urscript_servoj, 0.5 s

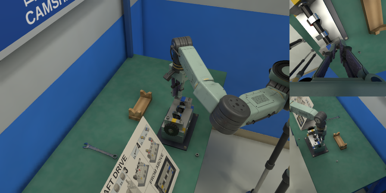R joints -65 105 77 118 70 94 -116, 634 22 153, 0 0 -100, 87 -49 0, 11. Torso joints 620. Base. Camera 418 909 945, 29 -68 -67, -93 -37 -3
servoj([-1.1373, 1.8386, 1.3386, 2.0619, 1.2282, 1.6380, -2.0229])
rq_move(231)
set_torso([0.620])
set_base([0.000, 0.000, 0.0000])

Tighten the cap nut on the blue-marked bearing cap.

servoj([-1.1176, 1.7619, 1.2976, 2.0598, 1.2739, 1.7126, -0.8768])
rq_move(255)
set_torso([0.619])
set_base([0.000, 0.000, 0.0002])
